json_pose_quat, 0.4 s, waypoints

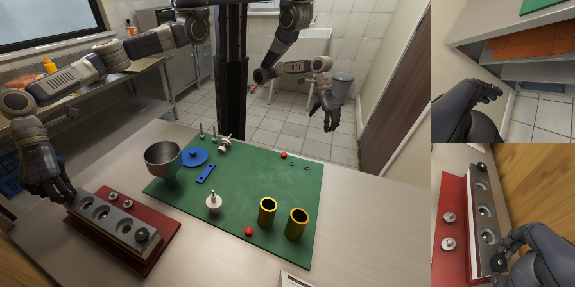R 475 -659 920, 1 1 -100, 97 22 1, 26, tips 14 29 125, 24 71 126, 6 67 126, -9 40 65, -21 39 59. L 302 269 833, -9 0 -100, -100 0 9, 96, tips 15 12 123, 21 -106 124, 4 -106 125, -13 -107 122, -28 -104 102. Base. Camera 898 -341 1321, -76 17 -63, 26 96 -6
{"right": {"position": [0.475, -0.659, 0.920], "rotation": [0.001, 0.623, 0.782, 0.004], "gripper": 0.026, "thumb": [0.014, 0.029, 0.125], "index": [0.024, 0.071, 0.126], "middle": [0.006, 0.067, 0.126], "ring": [-0.009, 0.040, 0.065], "little": [-0.021, 0.039, 0.059]}, "left": {"position": [0.302, 0.269, 0.833], "rotation": [0.031, 0.705, -0.707, -0.032], "gripper": 0.096, "thumb": [0.015, 0.012, 0.123], "index": [0.021, -0.106, 0.124], "middle": [0.004, -0.106, 0.125], "ring": [-0.013, -0.107, 0.122], "little": [-0.028, -0.104, 0.102]}, "base": [0.000, 0.000, 0.000]}

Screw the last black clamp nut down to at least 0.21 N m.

{"right": {"position": [0.473, -0.657, 0.919], "rotation": [0.003, 0.590, 0.808, 0.001], "gripper": 0.007, "thumb": [0.016, 0.043, 0.120], "index": [0.023, 0.062, 0.124], "middle": [0.006, 0.061, 0.123], "ring": [-0.009, 0.040, 0.063], "little": [-0.021, 0.039, 0.057]}}
